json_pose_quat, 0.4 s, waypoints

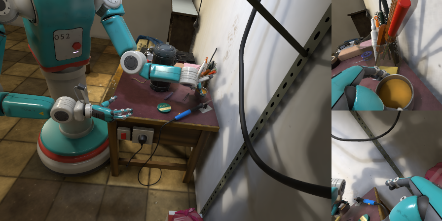R 363 36 549, -4 100 0, 100 4 -7, 63, tips 10 -8 81, 15 69 82, 4 70 83, -7 27 43, -14 26 39. L 410 399 493, 38 47 -80, 78 -62 1, 46, tips 10 -4 83, 16 -60 83, 4 -60 83, -6 -28 37, -14 -28 33. Camera 749 -223 928, -49 59 -64, 69 71 14
{"right": {"position": [0.363, 0.036, 0.549], "rotation": [0.525, -0.509, -0.492, -0.472], "gripper": 0.063, "thumb": [0.010, -0.008, 0.081], "index": [0.015, 0.069, 0.082], "middle": [0.004, 0.070, 0.083], "ring": [-0.007, 0.027, 0.043], "little": [-0.014, 0.026, 0.039]}, "left": {"position": [0.410, 0.399, 0.493], "rotation": [0.136, -0.853, -0.414, -0.286], "gripper": 0.046, "thumb": [0.010, -0.004, 0.083], "index": [0.016, -0.060, 0.083], "middle": [0.004, -0.060, 0.083], "ring": [-0.006, -0.028, 0.037], "little": [-0.014, -0.028, 0.033]}}

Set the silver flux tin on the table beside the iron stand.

{"right": {"rotation": [0.523, -0.504, -0.495, -0.477], "little": [-0.014, 0.026, 0.038]}, "left": {"position": [0.410, 0.398, 0.489], "rotation": [0.137, -0.853, -0.415, -0.286], "gripper": 0.032, "thumb": [0.011, -0.021, 0.081], "index": [0.015, -0.053, 0.084], "middle": [0.004, -0.051, 0.082], "ring": [-0.006, -0.028, 0.038], "little": [-0.014, -0.027, 0.034]}}
